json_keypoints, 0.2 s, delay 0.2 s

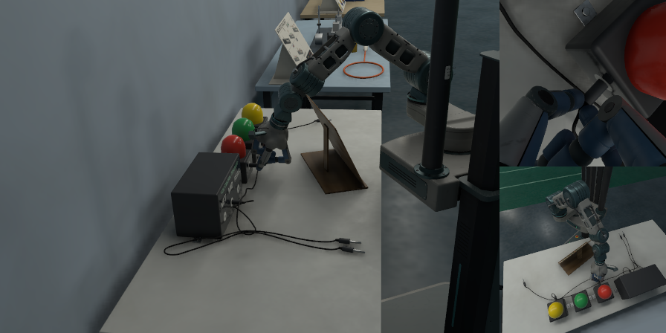R 384 483 52, 31 30 -90, 88 -44 15, 0, tips 0 -11 160, -24 0 99, 0 8 153, -21 0 125. Base. Camera -1146 994 833, 86 -27 -44, -32 -94 -6
{"arm": {"points": [347.5, 447.5, 161.0, 375.6, 487.5, 50.9, 393.2, 478.6, 54.0], "thumb": [0.0, -10.8, 159.5], "index": [-23.6, 0.0, 98.6], "middle": [0.0, 7.7, 153.3], "ring": [-21.2, 0.0, 124.7]}, "base": [0.0, 0.0, 0.000]}

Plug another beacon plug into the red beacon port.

{"arm": {"points": [348.2, 444.3, 159.3, 377.0, 484.3, 49.4, 394.5, 475.3, 52.5], "thumb": [0.0, 11.4, 145.6], "index": [-23.7, 0.0, 98.8], "middle": [0.0, -6.5, 144.2], "ring": [-20.3, 0.0, 125.0]}, "base": [-0.2, 0.0, 0.000]}
